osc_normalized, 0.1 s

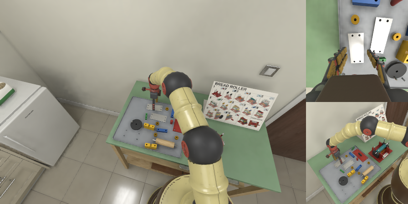R 745 133 55, -2 -1 -100, -98 21 2, 72. Base. Camera 59 191 973, 61 -4 -79, -6 -100 0

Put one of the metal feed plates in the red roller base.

[-0.002, -0.001, -0.023, 0.000, 0.000, 0.000, -0.09, 0.000, 0.000, 0.000]
